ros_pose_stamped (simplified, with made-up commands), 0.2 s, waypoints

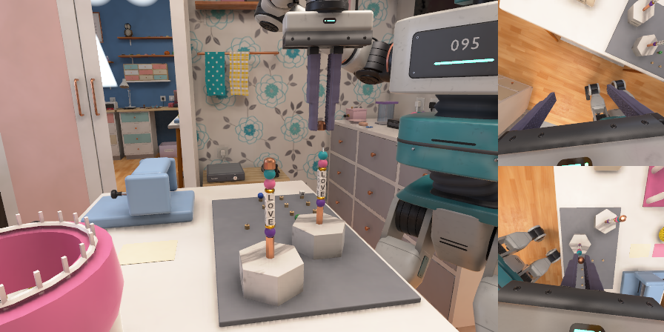R 455 -94 1016, 1 -1 -100, 77 -64 1, 15. L 355 234 1065, 0 0 -100, 0 -100 0, 128. Base. Camera 868 231 1078, -60 -76 -25, -78 63 -2
right_pose: {position: {x: 0.4550, y: -0.0941, z: 1.0158}, orientation: {x: 0.906, y: 0.423, z: 0.003, w: 0.006}}
right_gripper: {position: 0.0152}
left_pose: {position: {x: 0.3546, y: 0.2341, z: 1.0654}, orientation: {x: 1.000, y: 0.000, z: 0.000, w: 0.000}}
left_gripper: {position: 0.1280}
base: {forward: 0.0000, left: 0.0000, turn_left: 0.000}

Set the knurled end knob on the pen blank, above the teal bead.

right_pose: {position: {x: 0.4519, y: -0.0929, z: 1.0151}, orientation: {x: 0.907, y: 0.422, z: 0.002, w: 0.003}}
right_gripper: {position: 0.0131}
left_pose: {position: {x: 0.3548, y: 0.2330, z: 1.0654}, orientation: {x: 1.000, y: 0.000, z: 0.000, w: 0.000}}
base: {forward: 0.0001, left: 0.0000, turn_left: 0.000}
